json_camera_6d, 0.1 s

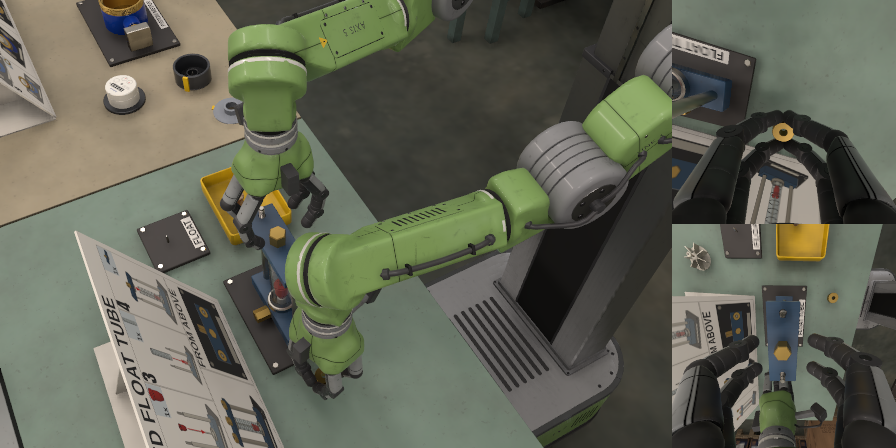R -77 -5 939, -3 63 78, 86 -38 34, 53, tips 18 -35 146, 18 35 146, -18 35 147, -18 -35 147. L -15 202 975, -3 61 79, 69 59 -42, 0, tips 19 5 147, 18 -8 147, -18 -7 147, -18 7 147. Base. Camera 962, 2 -61 -79
{"right": {"position": [-0.077, -0.005, 0.939], "rotation": [-0.510, -0.679, 0.528, 0.860, -0.383, 0.338], "gripper": 0.053, "thumb": [0.018, -0.035, 0.146], "index": [0.018, 0.035, 0.146], "middle": [-0.018, 0.035, 0.147], "ring": [-0.018, -0.035, 0.147]}, "left": {"position": [-0.015, 0.202, 0.975], "rotation": [0.723, -0.535, 0.436, 0.690, 0.588, -0.423], "gripper": 0.000, "thumb": [0.019, 0.005, 0.147], "index": [0.018, -0.008, 0.147], "middle": [-0.018, -0.007, 0.147], "ring": [-0.018, 0.007, 0.147]}, "base": [0.000, 0.000, 0.000]}

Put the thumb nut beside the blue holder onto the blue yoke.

{"right": {"position": [-0.082, -0.033, 0.942], "rotation": [-0.583, -0.653, 0.484, 0.810, -0.415, 0.415], "gripper": 0.053, "thumb": [0.018, -0.034, 0.146], "index": [0.018, 0.034, 0.146], "middle": [-0.018, 0.035, 0.147], "ring": [-0.018, -0.036, 0.147]}, "left": {"position": [-0.015, 0.177, 0.945], "rotation": [0.705, -0.550, 0.448, 0.709, 0.568, -0.418], "gripper": 0.000, "thumb": [0.018, 0.003, 0.145], "index": [0.018, -0.005, 0.145], "middle": [-0.018, -0.002, 0.145], "ring": [-0.018, 0.002, 0.144]}, "base": [0.000, 0.000, 0.000]}
